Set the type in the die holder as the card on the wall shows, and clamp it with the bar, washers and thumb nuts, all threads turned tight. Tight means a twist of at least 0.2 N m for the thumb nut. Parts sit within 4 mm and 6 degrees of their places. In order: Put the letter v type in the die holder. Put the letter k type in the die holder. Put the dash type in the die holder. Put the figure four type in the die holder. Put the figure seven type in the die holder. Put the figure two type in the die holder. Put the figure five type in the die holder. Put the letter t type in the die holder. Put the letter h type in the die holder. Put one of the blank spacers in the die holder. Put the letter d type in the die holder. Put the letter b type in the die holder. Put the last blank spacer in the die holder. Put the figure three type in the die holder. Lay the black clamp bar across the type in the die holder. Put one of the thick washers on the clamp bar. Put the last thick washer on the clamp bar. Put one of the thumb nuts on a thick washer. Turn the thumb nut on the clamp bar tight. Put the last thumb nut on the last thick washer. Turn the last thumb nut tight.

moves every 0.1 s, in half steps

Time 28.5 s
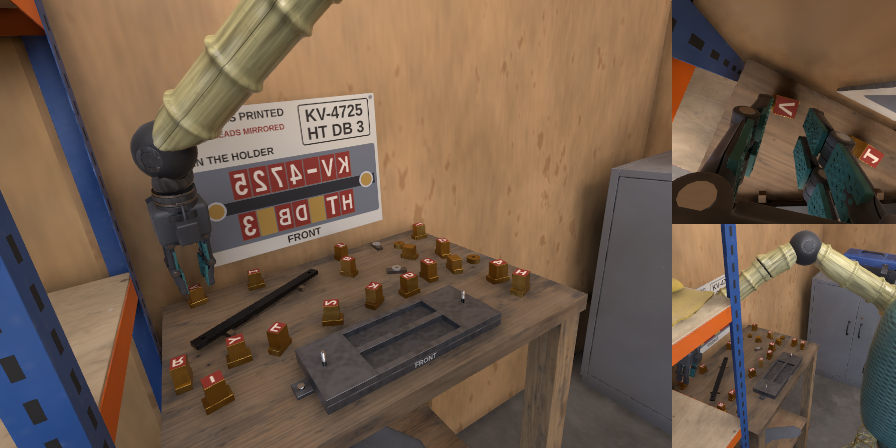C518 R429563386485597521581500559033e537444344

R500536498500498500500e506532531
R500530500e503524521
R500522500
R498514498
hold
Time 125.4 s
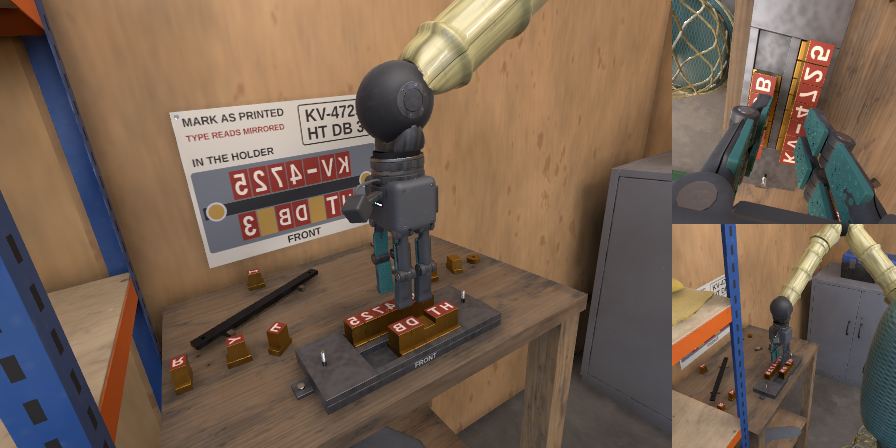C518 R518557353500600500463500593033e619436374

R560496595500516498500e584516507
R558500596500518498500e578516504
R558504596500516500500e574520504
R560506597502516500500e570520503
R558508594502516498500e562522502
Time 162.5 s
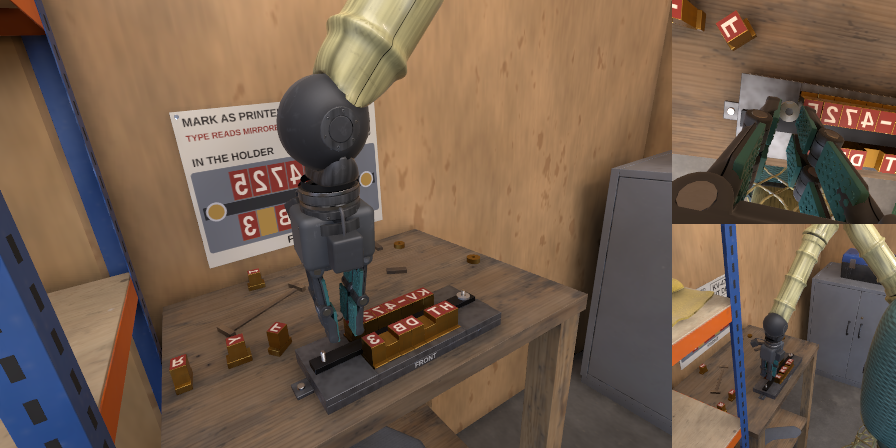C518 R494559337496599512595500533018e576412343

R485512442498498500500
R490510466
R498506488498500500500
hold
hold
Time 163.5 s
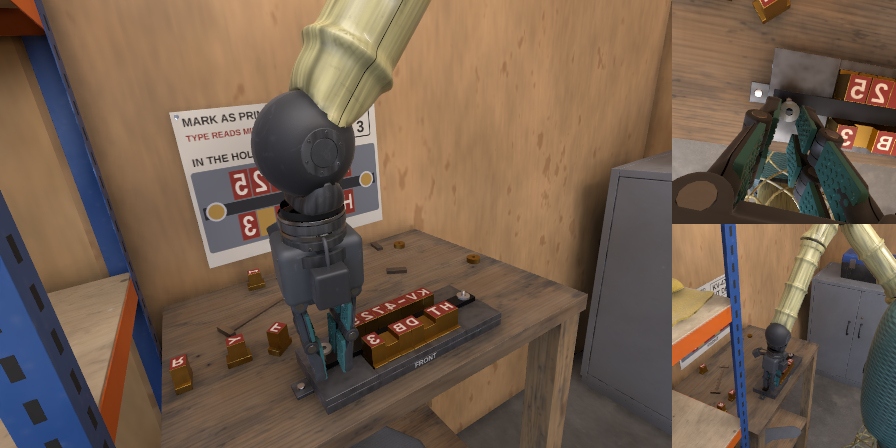C518 R490563330496599511594500533018e569413339

R495510509e495508505
R497506506e496504503
R498506504e496504501
R500504502e498502500
R502502500
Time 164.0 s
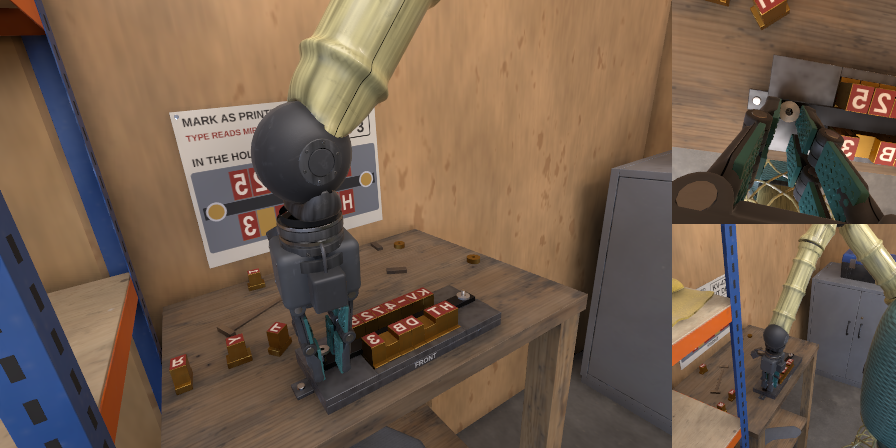C518 R490565331496599511594500533018e568415340

R502502498
hold
R498502498
hold
R498504500
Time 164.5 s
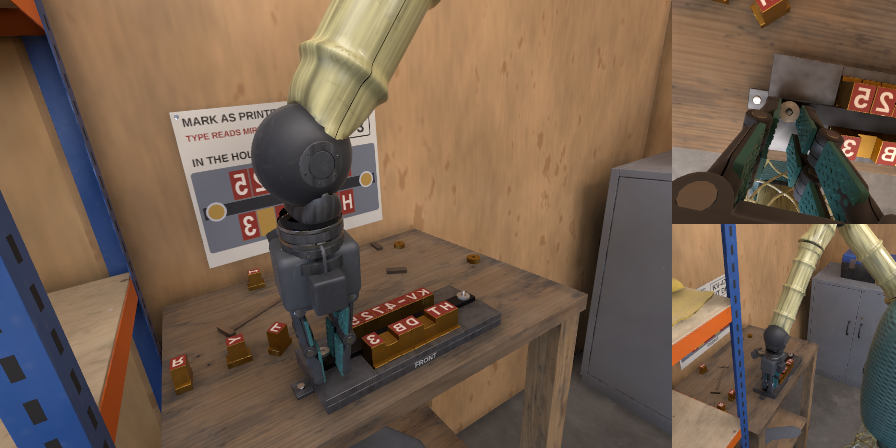C518 R490565331496599511594500533018e567415340

R500510500
R500510500
R500506500
hold
R500502500
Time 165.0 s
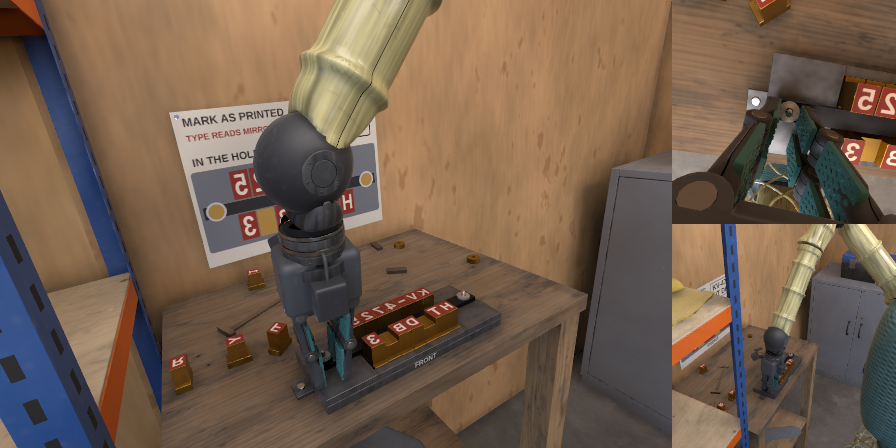C518 R490567331496599511594500533018e566416340

hold
hold
R500500500500500500518
hold
hold
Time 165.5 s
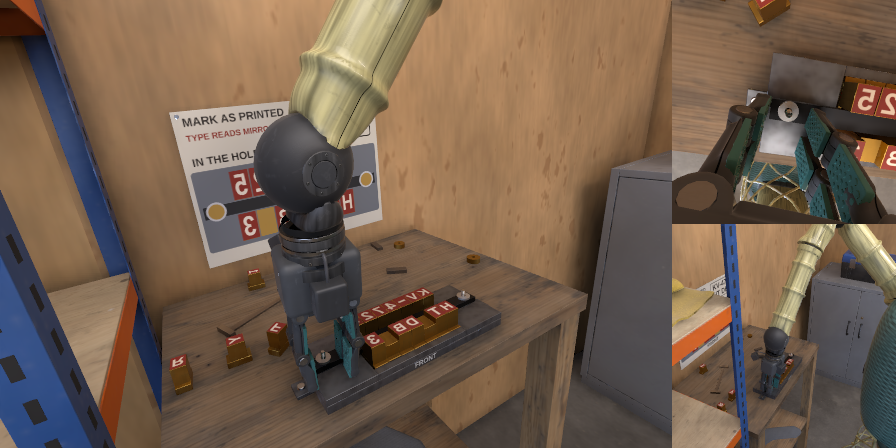C518 R490567331496599511594500533036e566416340

R500500500
R500498500
R500488500
R500476500
R500466498e526488505
R502460500500498500500e533488508
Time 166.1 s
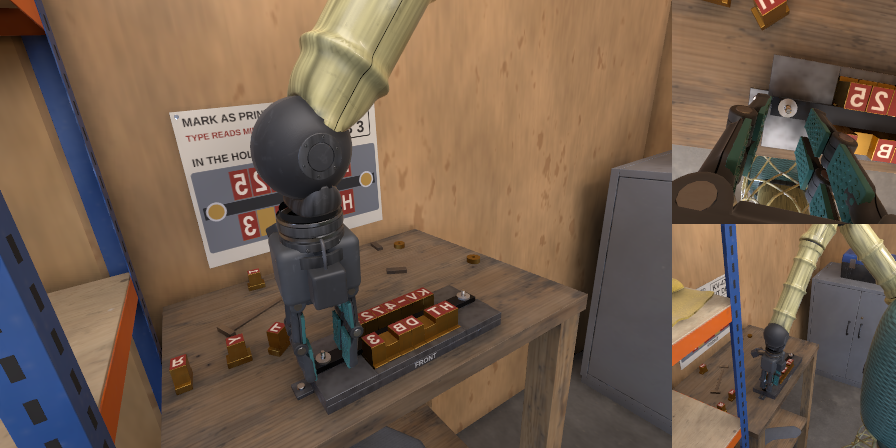C518 R490563331496599511594500533036e569414340

R512468514500488500500e542494520
R525480527498476500500e554504537
R544488546498460500500e581518563
R560492562498444498500e606532582
R571494572498434498500e624544589
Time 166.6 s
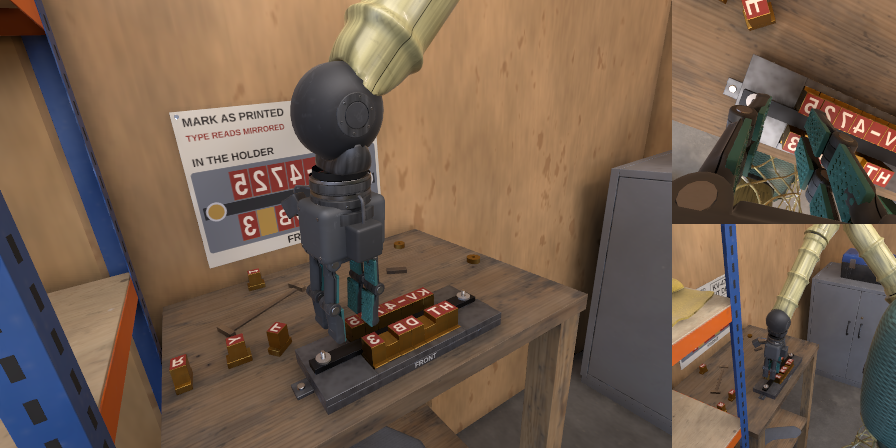C518 R499557340494599509580500559036e588416353

R576494579498428498500e634552586
R576496579498428498500e634558574
R576498581499426496500e631562563
R576500579499426496500e623564550
R576502579501426496500e616562537
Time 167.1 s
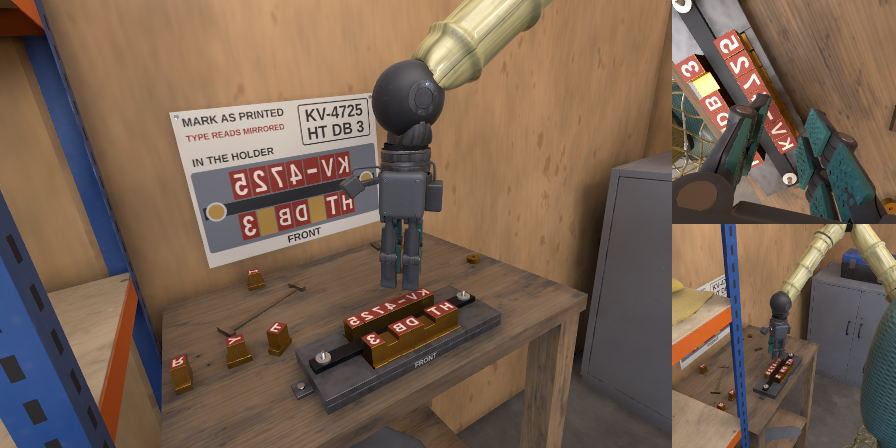C518 R520556362493600501524500597036e625433372

R576502579502426496500e608558526
R576502581502426496500e600556519
R576506581503428494500e591552514
R578508581503426494500e586550507
R576508581502426496500e578550502
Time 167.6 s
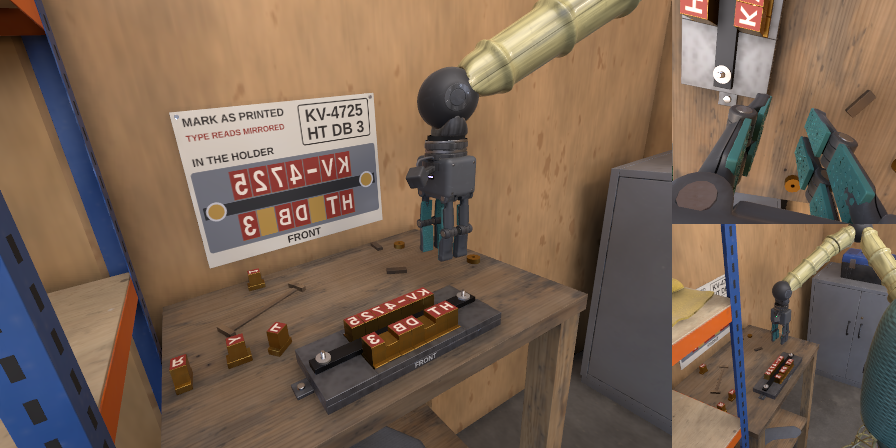C518 R542558384497600498456500590036e653449377

R575508578504426497500e573544497
R571510576504430497500e561540496
R564514569504438497500e553534495
R548514553504452499500e539528495
R532514534502468498500e525518497
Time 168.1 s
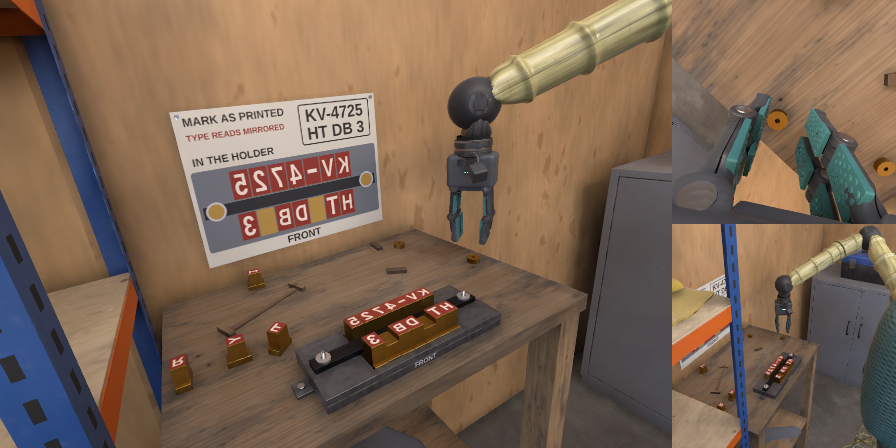C518 R561561402499600499413500550036e670460376

R514508516502484498500
R501502504
hold
hold
R498520500
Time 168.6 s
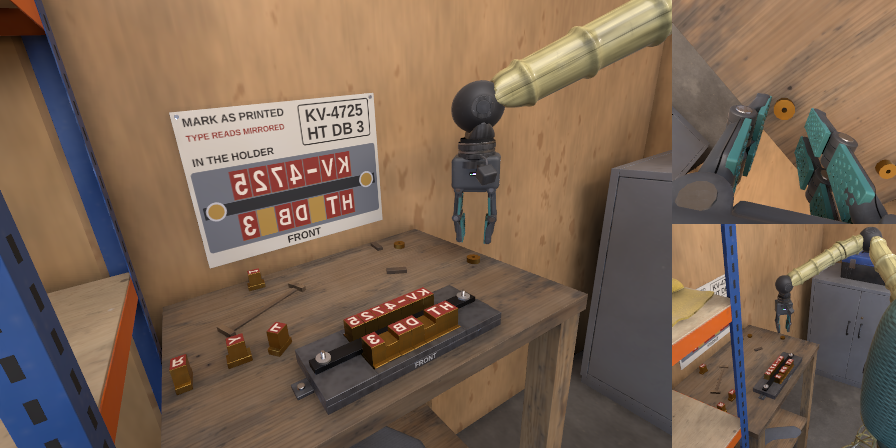C518 R563562404500600500410500544036e672461376

R498542500
R496548498
R498538498e493518511
R500526498
R500516500
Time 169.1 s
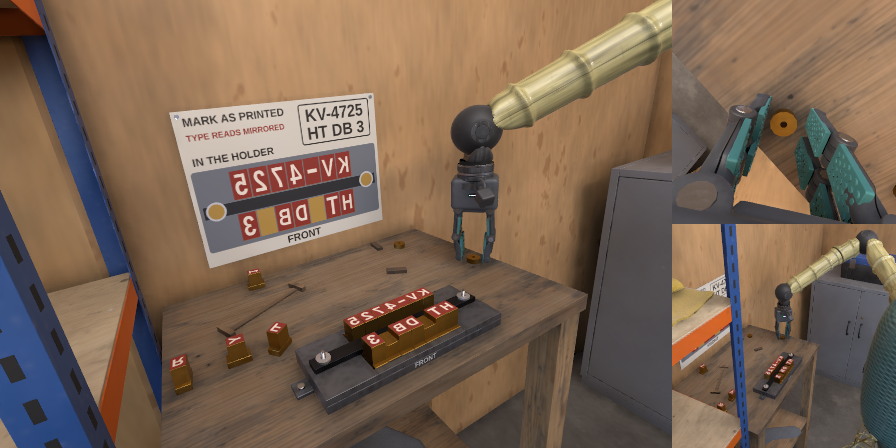C518 R563573404500600500410500544036e669464378

R498506500
hold
hold
hold
R500500500500500500464
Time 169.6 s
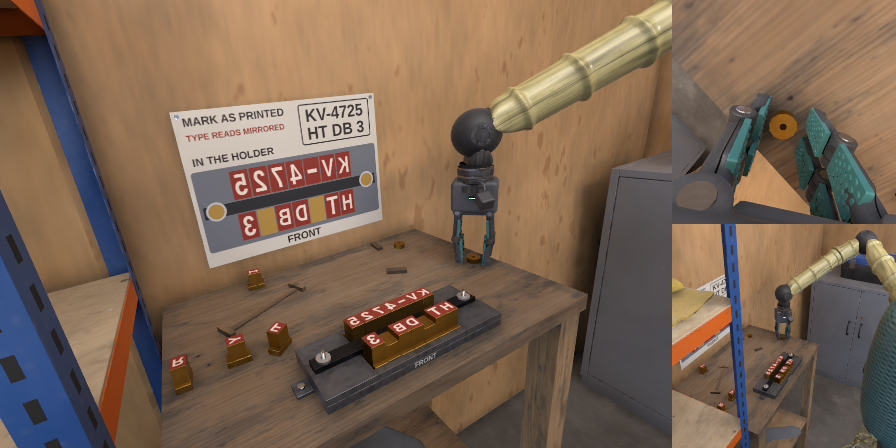C518 R563574404500600500410500544036e669465379

hold
hold
hold
R498490498
R498476498
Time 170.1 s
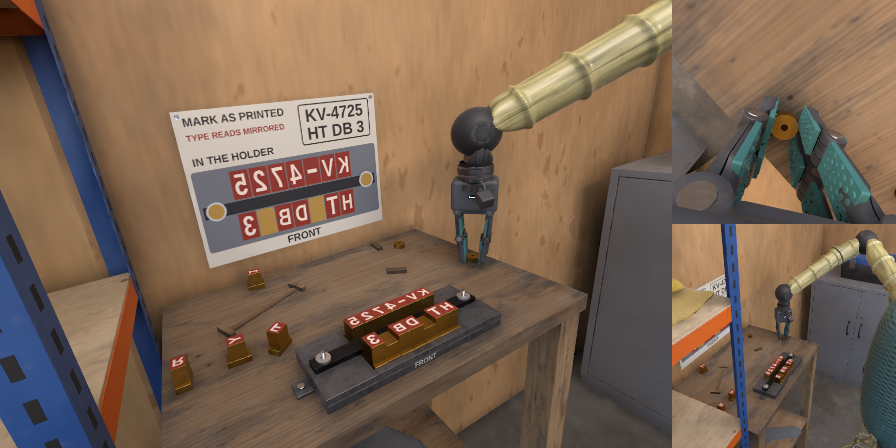C518 R562572404500600500410500544023e669464378

R500458500
R500446500e514484488
R495448489500490500500
R486460472500476500500
R471472446500454500500
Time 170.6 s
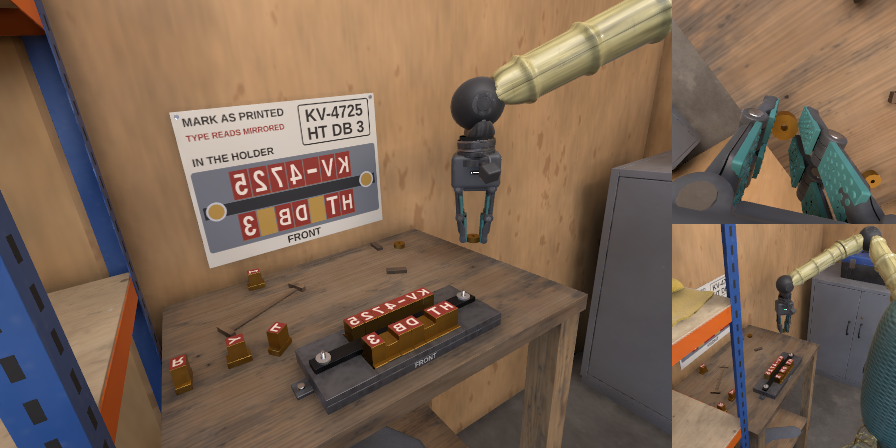C518 R560560400500600500405499532023e671460376

R456478420500430498500e473490507
R448482404500416498500e464492511
R447490398500412500500e458490513
R447496398498410502500e452490514
R447500398498410500500e443496519
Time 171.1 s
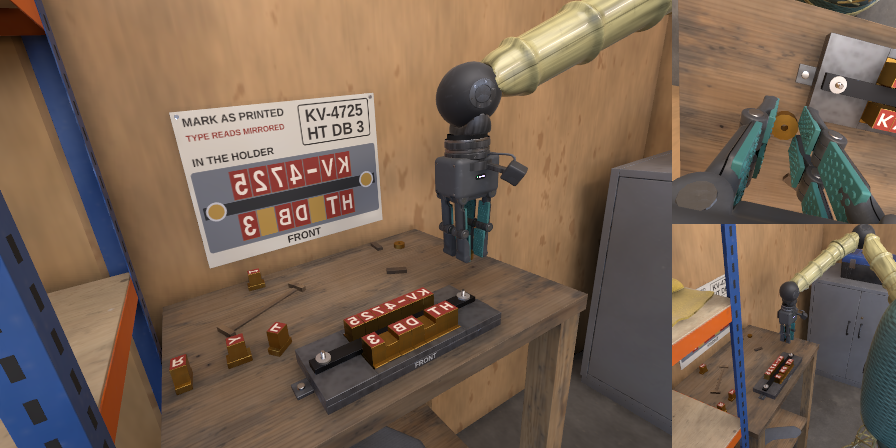C518 R546557374500600501411500454023e660456378

R453506411498424500500e445502519
R466516435498444502500
R481516463498466502500
R492508485
hold
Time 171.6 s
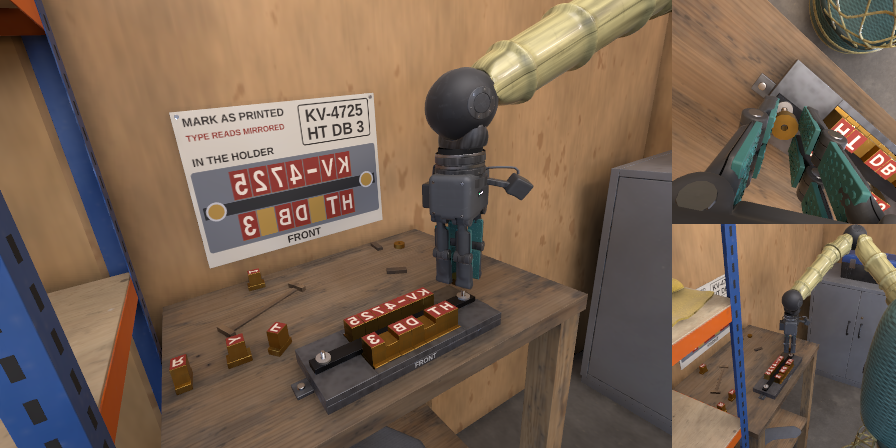C518 R540560362500600500434500425023e650457382

hold
hold
R502506498
R504514497
R506514497
R504510499
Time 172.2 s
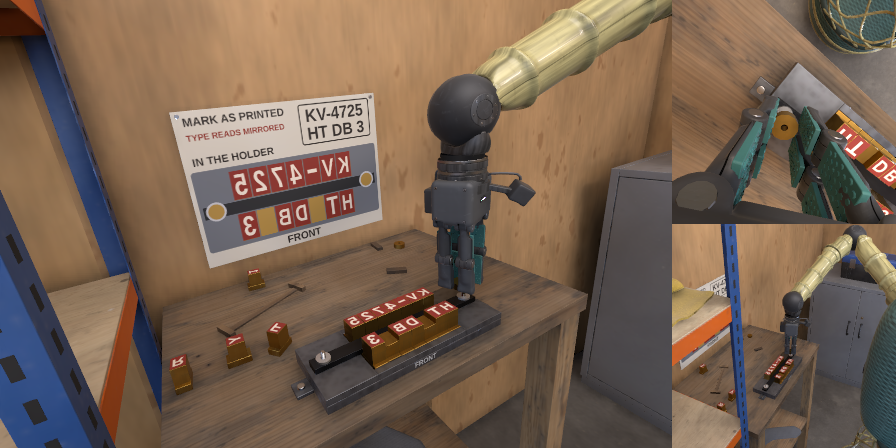C518 R541562362500600500434500425023e650458382

R504508499
R502506496500498500500
R500504498502492500500
R498502500502482500500
R498500500500472500500e501510504
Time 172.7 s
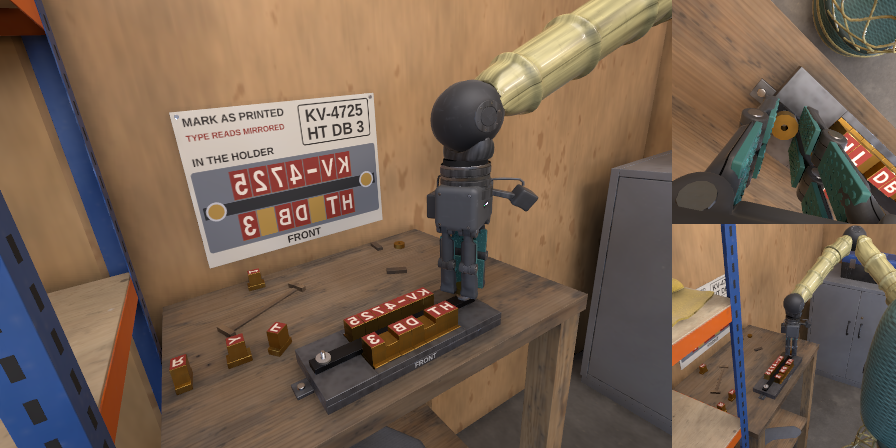C518 R541564361499600501439500421023e650458382

R498500500500464500500
R500500502500456500500
R502500500500452500500e506512503
R500502500500448500500
R500504500500446500500e501514504
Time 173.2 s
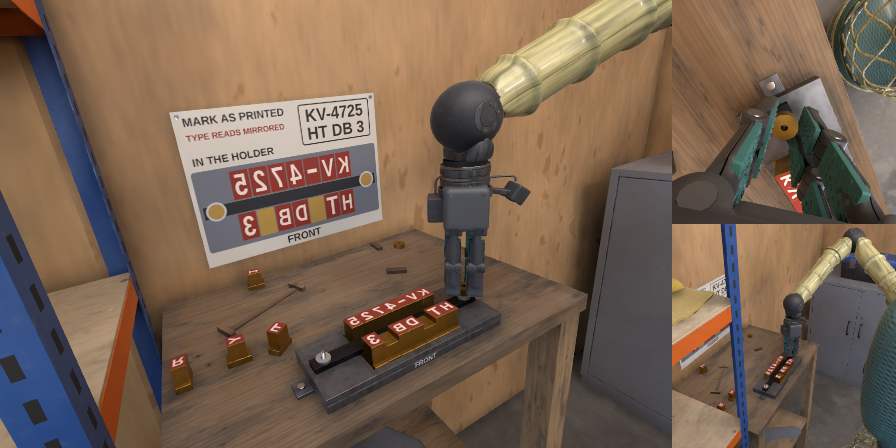C518 R541564361499600500477500403023e651461383

R500506500500454500500
R500506500502466500500
R500506500502480500500
hold
R498504502
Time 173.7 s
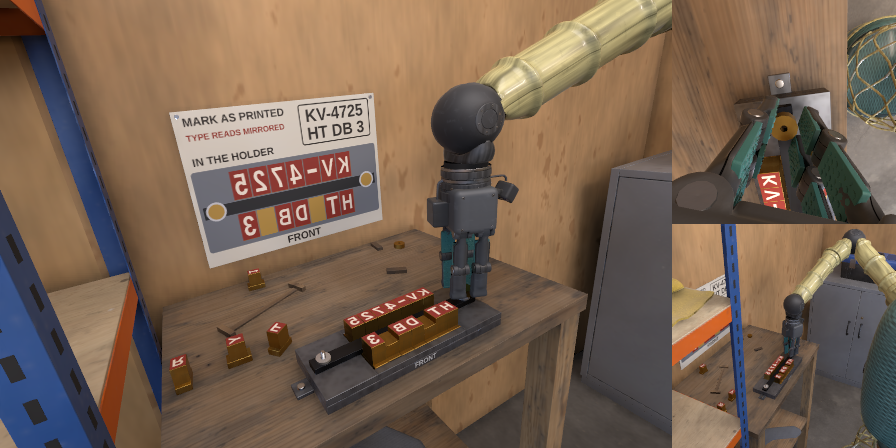C518 R541564361499600500503500400023e651463384

hold
R498504502500502500500
R500502500500516500500e500502500
R500502500500536500500
R500502500500566500500e496492498
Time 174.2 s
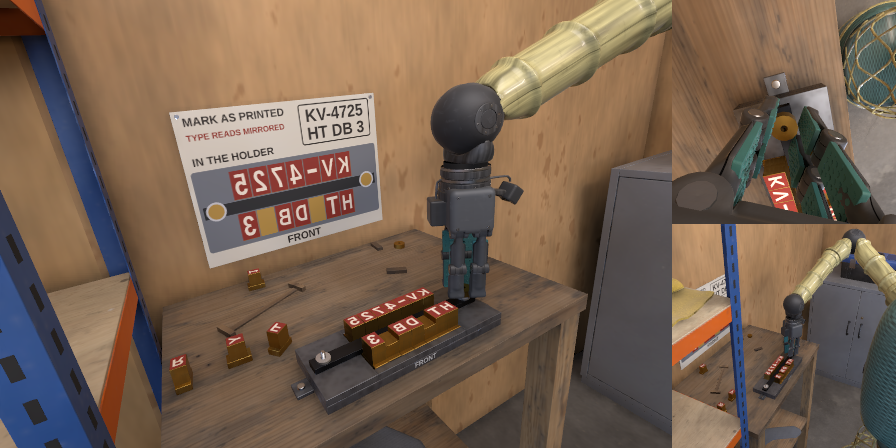C518 R541564361499600500485500401022e651462384

R500502500500592500500
R500502500498602500500e493484495
R500502500498604498500e492488497
R500502500498604498500
R500500498500604500500e491480493
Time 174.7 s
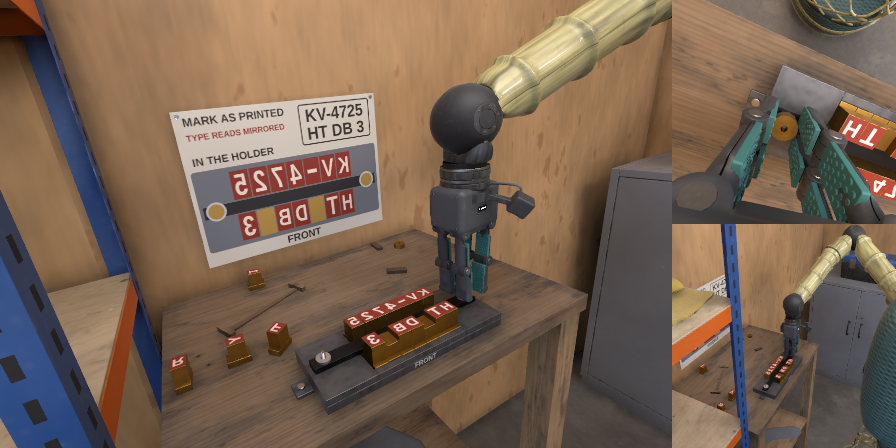C518 R541565361500600500411500455022e649458382

R500500498500606500500
R500500498498606500500e491480493
R500500498498604498500
R498500498500604500500e489476491
R498500498500604500500
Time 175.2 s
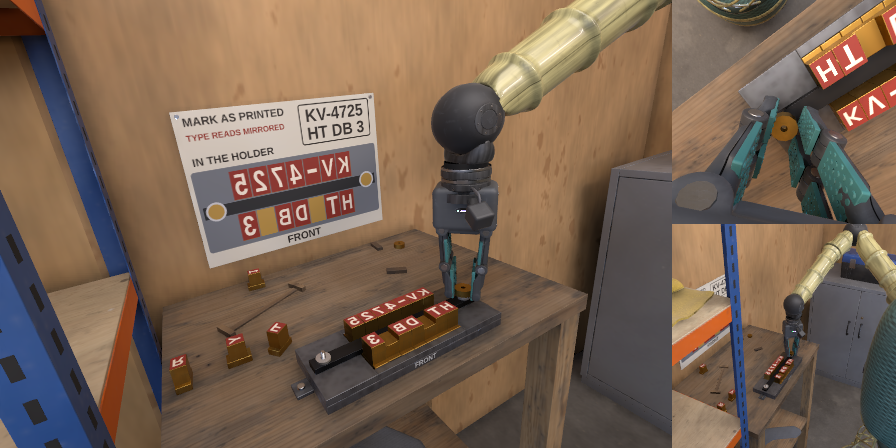C518 R541565361499600501414499550022e647451380

R498500498498604500500e487478490
R498500498498604498500e487478492
R498500498498604500500
R498500498498602500500e483472488
R498500498498602498500e483476490
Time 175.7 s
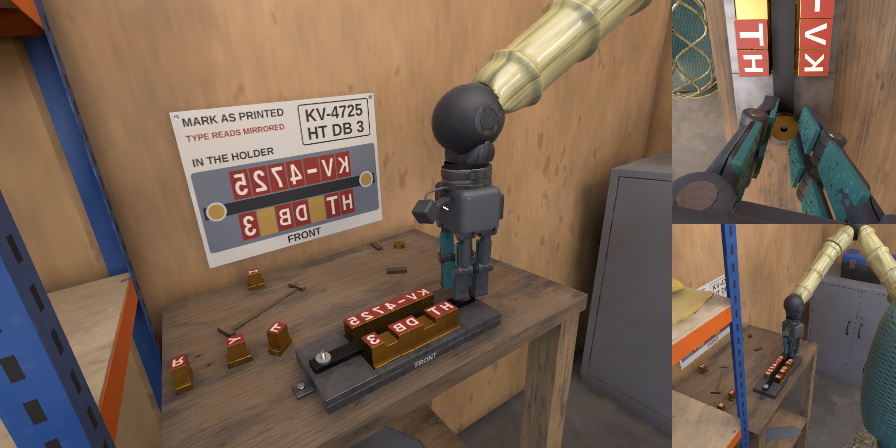C518 R541565361500600501493499600022e643444377

R498500498498604500500
R498500498498604500500e480468483
R498500498498604500500e478470485
R498500498498604500500
R498500498498604500500e475464479
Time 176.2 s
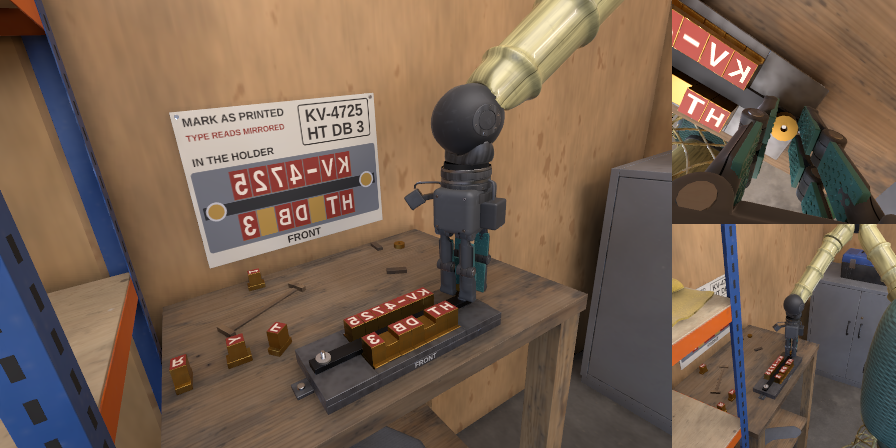C518 R541565361500600501580500561022e637434372

R498500498498604500500e475468479
R498500498498602500500
R498500498498602500500e467460474
R498500498498604500500e465462471
R498500498498604500500e458458466
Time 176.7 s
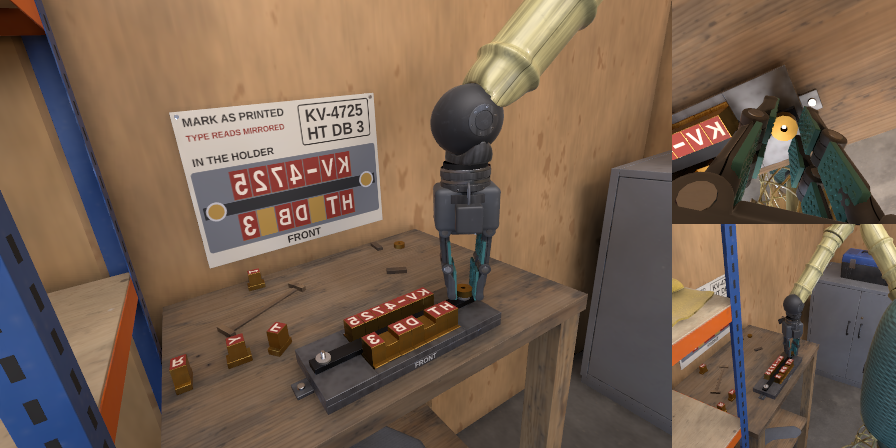C518 R541565361500600500595500468022e629423365

R498500498500604500500e453456462
R498500498500600500500
R498500498500586500500e453462462
R498500498500566498500
R498500498500536500500
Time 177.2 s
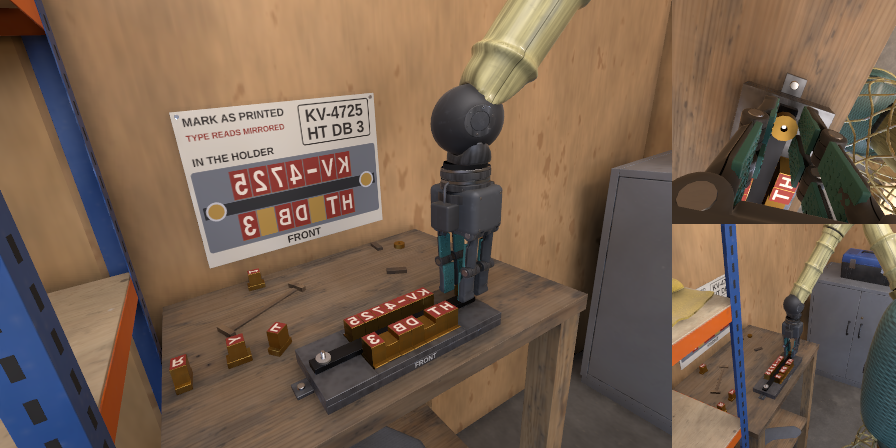C518 R541565361500600501545501411022e616413355

hold
hold
R498500498498484500510
R498500498500462500509e525522521
R498500498500432500500
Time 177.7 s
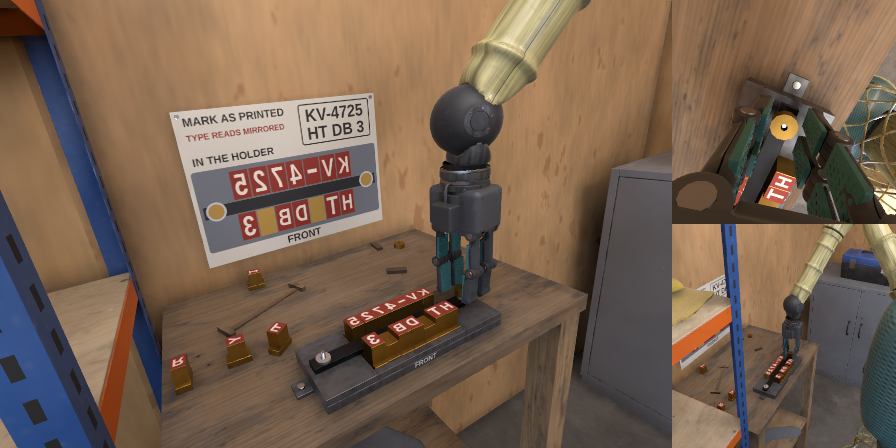C518 R541565361500600500560500420031e617413356

R500500500500408500500e553546545
R500500502500396500500
R500502500500396502500e551550543
R500500500500396502500e547550538
R500500500500394500500e544548536
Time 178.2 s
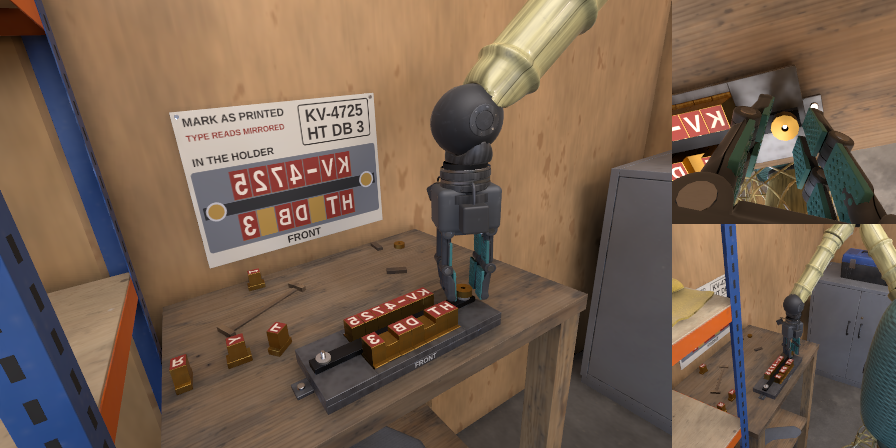C518 R541565361500600500600500504031e631426367

R500500500502396500500
R498500500502396500500e531542526
R498498498500396500500
R500500500500394500500e527540524
R500500502500396500500
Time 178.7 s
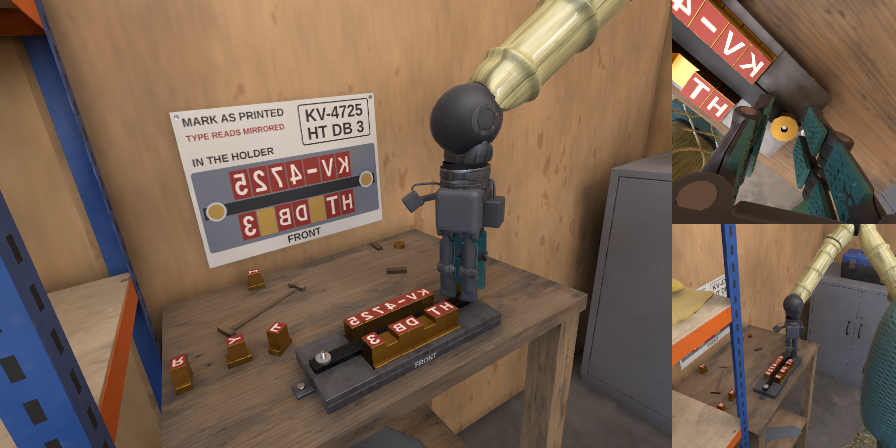C518 R541565361500600500551500586031e639437374

R500502498500396500500e522536519
R500500498500396500500
R500500500500396500500e518534516
R498498500502394502500
R500500500502396502500e517530512
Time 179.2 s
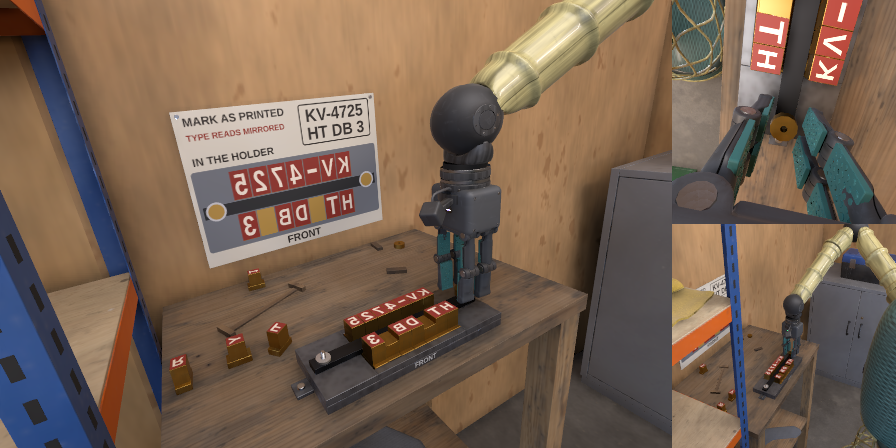C518 R541565361500600500456499590031e644446378

R500500500500396500500
R500502500500396500500e513530512
R498500500500396500500
R500500498500396500500e511526509
R500498498502394500500
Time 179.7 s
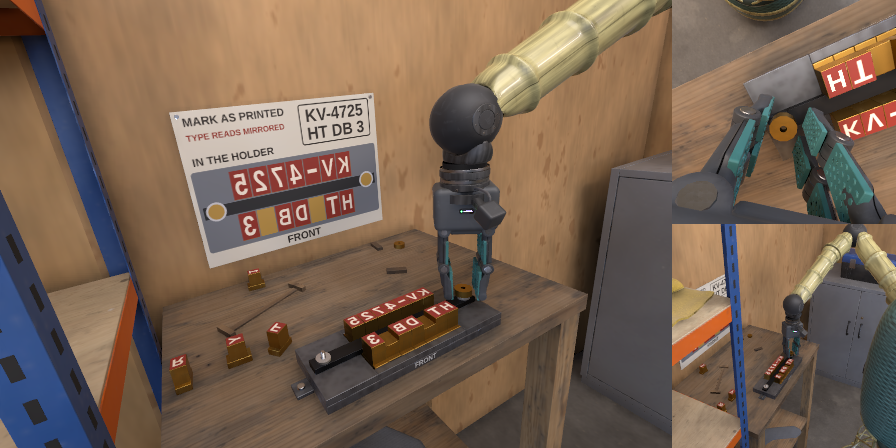C518 R541565361500600500401500513031e647453381

R500500500502394500500e511524509
R498500500500396500500
R500502500500396500500e511524509
R500500500500396500500
R500500498500396500500e509522507
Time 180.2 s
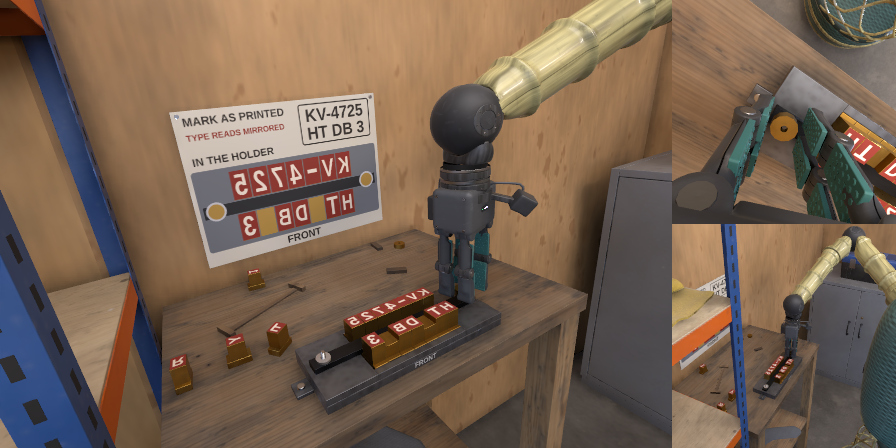C518 R541565361500600500434500424031e650459383

R500500500500396500500
R500500500500398502500e510518503
R498498500500414502500
R500500500500434500500e503514504
R498500500500464500500
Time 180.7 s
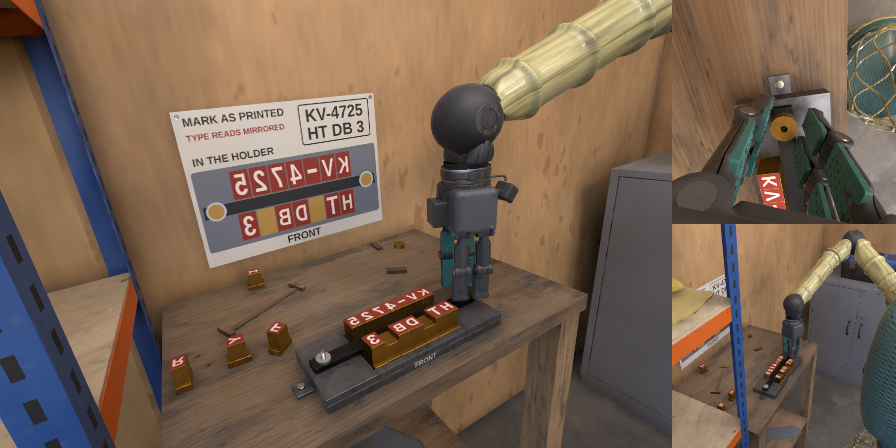C518 R541565361500600500506500400031e652463384

R498500500500488500500
hold
hold
R500500498500516500468
R500500498500536500500
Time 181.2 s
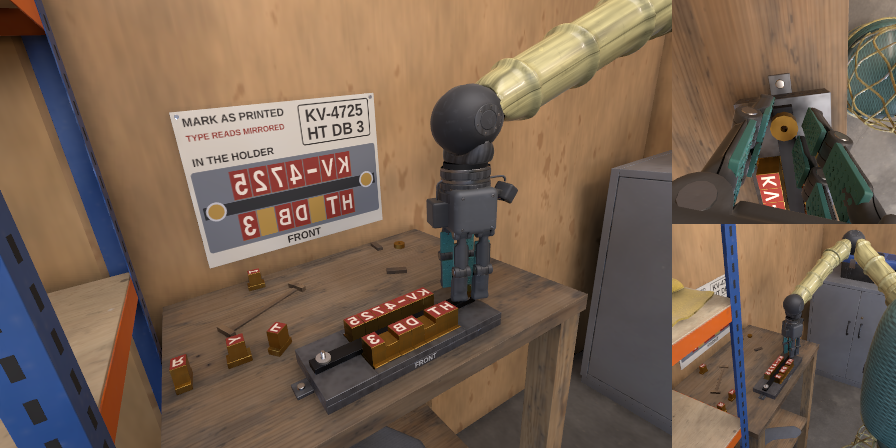C518 R541565361500600500500500400024e652463384

R500500498500562500500e496492498
R500498498500586500500
R500498498500598500500e495482493
R500498498498602498500e493486495
R500498498498600498500
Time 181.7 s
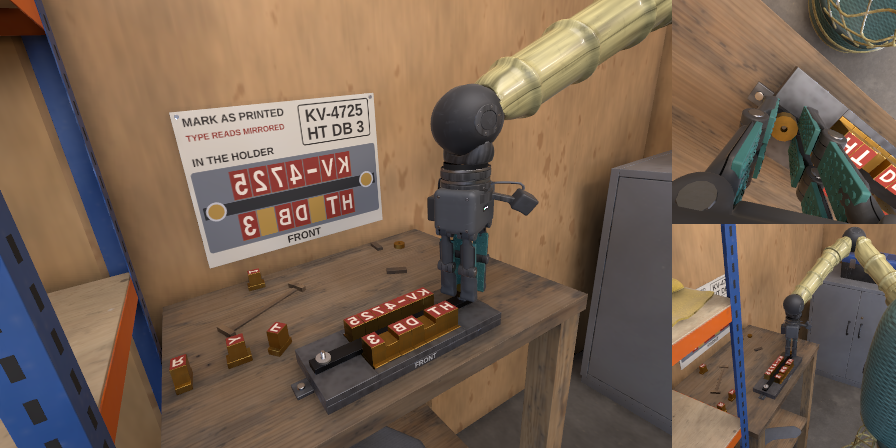C518 R541565361500600500426500433022e650460383

R500498498500602500500e493480493
R500498498500602500500
R500498498498600500500e493482493
R500498498498600500500e493482493
R500498498498600500500e491480493
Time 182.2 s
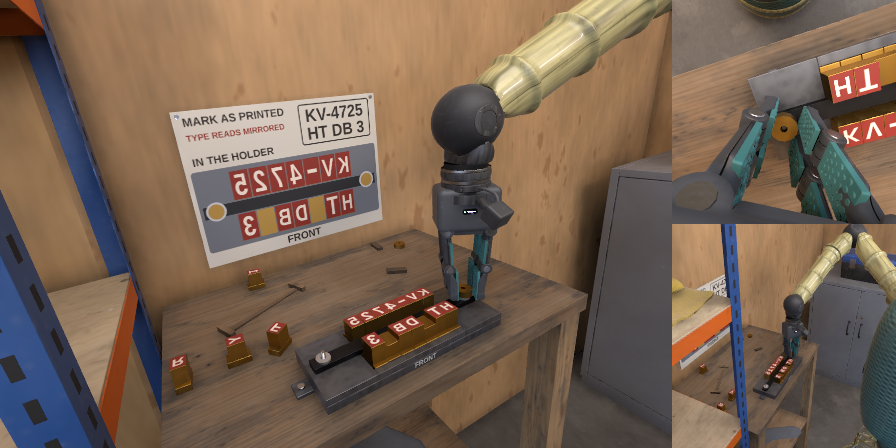C518 R541565361500600500402499522022e648454381

R500498498498602500500e489478491
R500498498498604500500e489476489
R498498498500606498500e487478492
R498498498500606498500
R498498498498606500500e485470488
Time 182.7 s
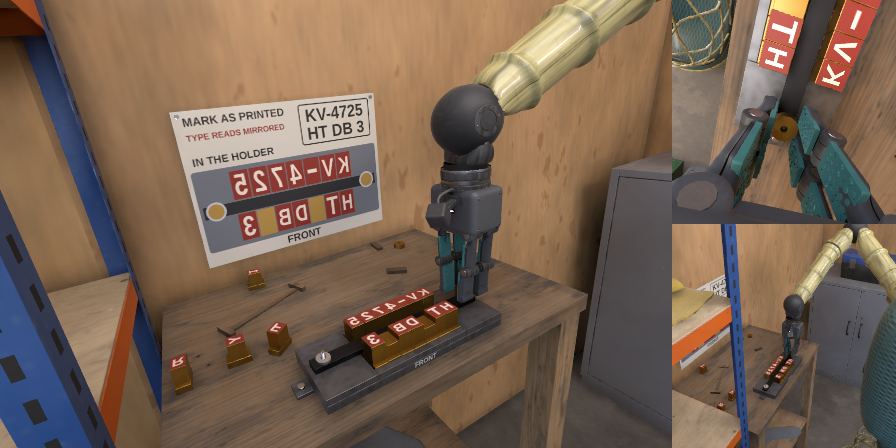C518 R541565361500600501465499594022e645448379

R500498498498606500500e486472486
R500498498498604500500
R500498498498604500500e482468484
R498498498498606498500e480470485
R498498498498606498500e478468483
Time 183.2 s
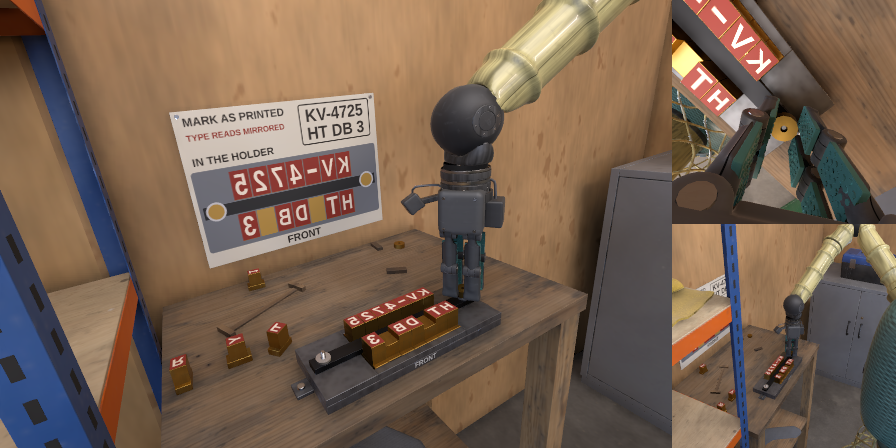C518 R541565361500600500559500581022e640439374

R498498498498606500500
R498498498498606500500e477462479
R498498498498606500500e475464479
R498498498498606500500e471460474
R498498498500606500500e465458471
